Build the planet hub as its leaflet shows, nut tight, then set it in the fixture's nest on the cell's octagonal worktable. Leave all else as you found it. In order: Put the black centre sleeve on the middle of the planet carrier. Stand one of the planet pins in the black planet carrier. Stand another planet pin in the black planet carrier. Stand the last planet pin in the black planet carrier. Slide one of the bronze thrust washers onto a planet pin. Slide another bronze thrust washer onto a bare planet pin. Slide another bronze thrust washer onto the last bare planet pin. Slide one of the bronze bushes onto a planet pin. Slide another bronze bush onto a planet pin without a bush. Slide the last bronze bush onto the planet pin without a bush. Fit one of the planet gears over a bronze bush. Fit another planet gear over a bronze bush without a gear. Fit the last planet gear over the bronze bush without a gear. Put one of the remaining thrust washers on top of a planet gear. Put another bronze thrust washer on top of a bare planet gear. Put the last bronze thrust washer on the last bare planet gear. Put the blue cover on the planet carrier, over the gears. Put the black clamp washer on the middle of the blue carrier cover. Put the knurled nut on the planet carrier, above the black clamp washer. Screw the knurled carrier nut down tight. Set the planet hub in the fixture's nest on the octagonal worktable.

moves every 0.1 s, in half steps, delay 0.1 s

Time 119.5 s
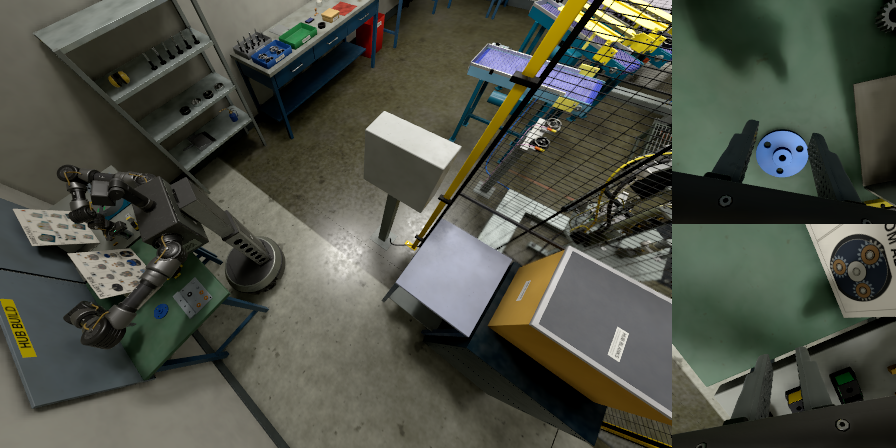C564 R124820393500600500421500439024e109726447 L184820264493600497454500589049e244733247

L434522467
L418528458
L407532460
L403532467498498501500
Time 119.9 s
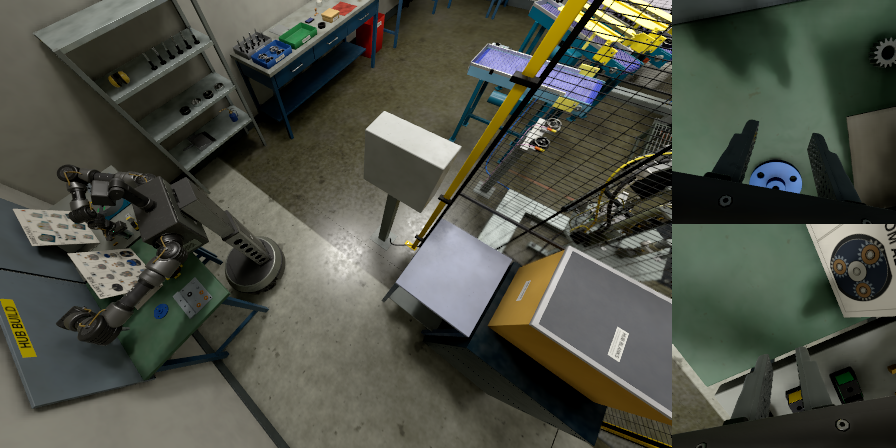C564 R124820393500600500421500439024e109726447 L172825258493600497454499589049e235736250

L403528498e413522550
L406524529e410514560
L411520556
L418520564
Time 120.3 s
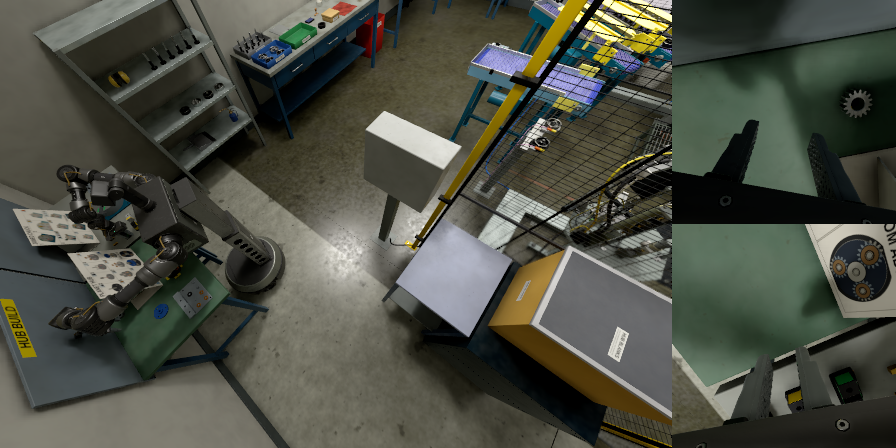C564 R124820393500600500421500439024e109726447 L153831258493600496453500588049e218740260

L426524562
L437528552
L458526537
L476520523
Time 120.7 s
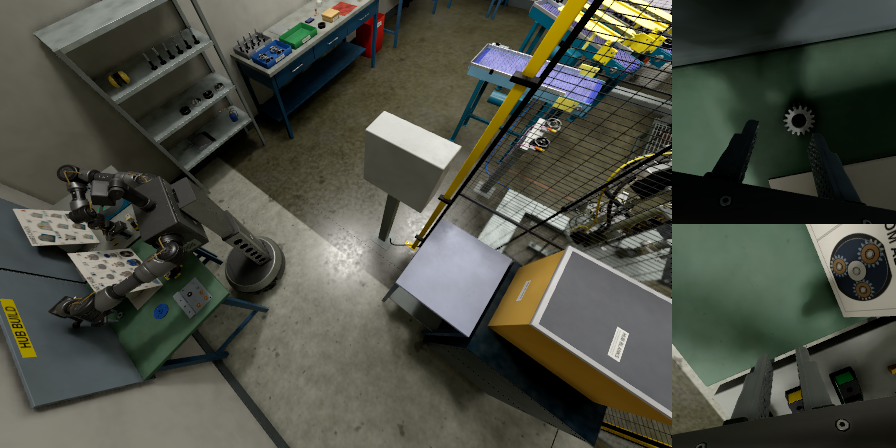C564 R124820393500600500421500439024e109726447 L140835269493600496453500588049e204745272

L489512510
hold
hold
hold
L500518500
